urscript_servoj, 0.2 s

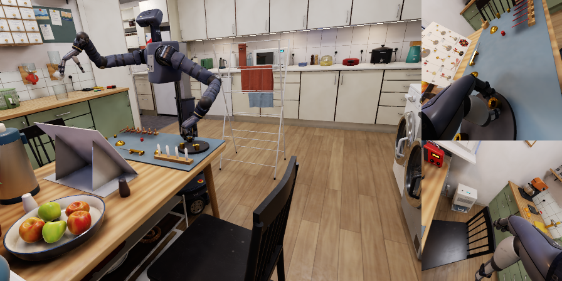R joints 85 19 -57 90 49 -103 55, 608 -58 1187, 0 0 -100, 100 0 0, 96, tips 15 -12 123, 21 106 124, 4 106 125, -13 107 122, -28 104 102. L joints -52 29 55 93 93 -68 -78, 153 571 800, 1 1 -100, -92 40 0, 17, tips 15 -29 124, 24 -62 126, 6 -60 126, -10 -43 56, -22 -42 51. Torso joints 740. Base. Camera 717 1753 1270, -48 -80 -35, -84 53 -7
servoj([1.4837, 0.3233, -0.9943, 1.5726, 0.8620, -1.8017, 0.9564]) # right
rq_move(0) # right
set_thumb([0.015, -0.012, 0.123]) # right
set_index([0.021, 0.106, 0.124]) # right
set_middle([0.004, 0.106, 0.125]) # right
set_ring([-0.013, 0.107, 0.122]) # right
set_little([-0.028, 0.104, 0.102]) # right
servoj([-0.9154, 0.5134, 0.9615, 1.6292, 1.6285, -1.1870, -1.3688]) # left
rq_move(209) # left
set_thumb([0.015, -0.029, 0.124]) # left
set_index([0.024, -0.062, 0.126]) # left
set_middle([0.006, -0.060, 0.126]) # left
set_ring([-0.010, -0.043, 0.056]) # left
set_little([-0.022, -0.042, 0.051]) # left
set_torso([0.740])
set_base([0.000, 0.000, 0.0000])

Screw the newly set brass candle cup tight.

servoj([1.4834, 0.3267, -0.9924, 1.5799, 0.8636, -1.8048, 0.9588]) # right
servoj([-0.8778, 0.6391, 0.9163, 1.5052, 1.6893, -1.4069, -1.6863]) # left
rq_move(249) # left
set_thumb([0.016, -0.035, 0.123]) # left
set_index([0.023, -0.057, 0.125]) # left
set_middle([0.006, -0.056, 0.125]) # left
set_ring([-0.010, -0.043, 0.055]) # left
set_little([-0.021, -0.041, 0.051]) # left
set_base([0.000, 0.000, 0.0001])
